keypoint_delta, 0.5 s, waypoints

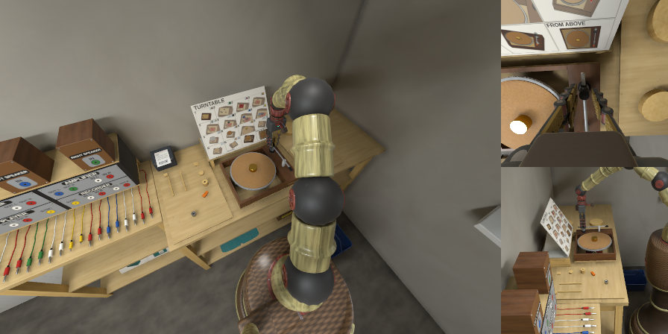R 131 762 729, 0 100 -1, 90 1 44, 31. Base. Camera 900, 0 81 59, 100 0 0

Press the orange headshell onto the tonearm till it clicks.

R500477500 B500500500
